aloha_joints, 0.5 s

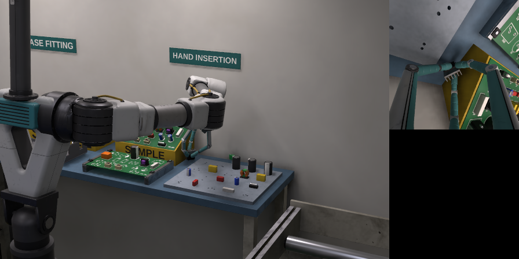R joints 89 28 -84 66 99 -73 -58, 767 -109 833, 7 39 -92, -7 92 38, 17, tips 0 -12 197, 11 2 197, -17 10 199. Torso joints 278. Base. Camera -1131 -1103 1604, 85 43 -30, 46 -89 0
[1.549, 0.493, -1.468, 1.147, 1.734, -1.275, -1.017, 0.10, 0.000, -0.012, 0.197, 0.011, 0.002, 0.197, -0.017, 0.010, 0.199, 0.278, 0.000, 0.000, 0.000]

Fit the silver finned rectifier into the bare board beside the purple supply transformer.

[1.593, 0.542, -1.469, 1.178, 1.767, -1.313, -1.024, 0.01, 0.000, -0.003, 0.194, -0.009, 0.005, 0.191, 0.007, -0.006, 0.188, 0.279, 0.000, 0.000, 0.000]
